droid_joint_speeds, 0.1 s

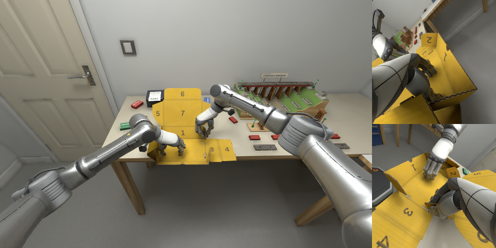R joints 65 32 -56 64 100 -78 -56, 702 -114 905, -12 -9 -99, -9 99 -8, 0, tips 17 43 134, 25 57 135, 7 57 134, -12 55 131. L joints 41 33 -45 101 66 -66 -30, 618 54 869, 11 -1 -99, -10 100 -2, 59, tips 12 -13 134, 26 -88 135, 6 -88 135, -11 -89 131. Torso joints 774. Base. Camera 140 -2 1480, 75 -2 -66, -2 -100 0

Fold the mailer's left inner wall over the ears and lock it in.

[-0.32, 0.35, -0.15, 1.03, -0.69, 0.79, 1.05, 1.00, -0.010, 0.001, 0.000, 0.000, 0.000, 0.000, 0.000, 0.000, 0.000, 0.000, 0.000, 0.000, 0.00, 0.00, 0.00, -0.01, 0.01, 0.00, -0.01, 0.42, 0.000, 0.000, 0.000, 0.000, 0.000, 0.000, 0.000, 0.000, 0.000, 0.000, 0.000, 0.000, 0.000, 0.000, 0.000, 0.00]
